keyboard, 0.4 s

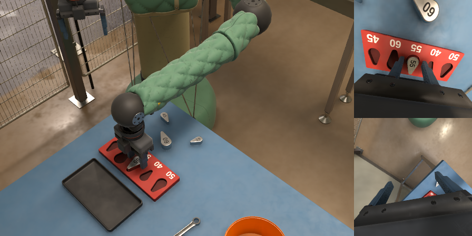R -308 783 1063, 0 100 0, 99 0 12, 110. L -147 980 722, 0 100 0, 70 0 -71, 46. Camera 1013, -2 74 67, 100 3 0

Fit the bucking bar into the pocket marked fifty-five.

L> r74 w1
